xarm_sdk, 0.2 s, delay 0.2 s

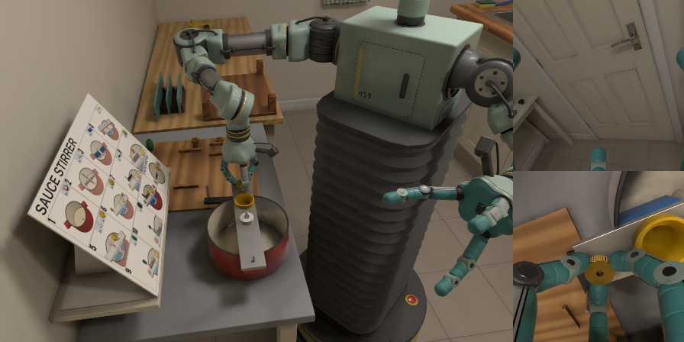R 383 -229 128, 0 0 -100, 100 -6 0, 22, tips 0 -18 147, 17 10 146, -17 10 146. L 518 287 394, 94 -34 -7, -33 -94 7, 142, tips 0 82 147, 71 -41 147, -71 -41 147. Base. Camera 926 350 788, -57 -54 -62, -67 74 -3
right.set_servo_cartesian([382.8, -228.7, 128.0, -179.9, 0.0, 86.5])
right.set_gripper_position(132)
right.move_thumb(0.0, -17.7, 146.5)
right.move_index(17.4, 9.8, 146.2)
right.move_middle(-16.8, 9.8, 146.2)
left.set_servo_cartesian([517.8, 286.5, 394.2, 134.1, -84.1, 26.2])
left.set_gripper_position(850)
left.move_thumb(0.0, 82.0, 146.6)
left.move_index(71.1, -41.1, 146.5)
left.move_middle(-71.1, -41.0, 146.5)
base.move(0.0, 0.0, 0.0)

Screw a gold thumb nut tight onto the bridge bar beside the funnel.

right.set_servo_cartesian([382.8, -229.0, 127.9, -180.1, -0.2, 41.5])
right.set_gripper_position(45)
right.move_thumb(0.0, -5.4, 140.9)
right.move_index(2.5, 0.0, 138.1)
right.move_middle(-1.6, 0.2, 137.2)
left.set_servo_cartesian([517.8, 286.6, 394.2, 133.6, -84.1, 26.7])
base.move(-0.1, 0.0, 0.0)
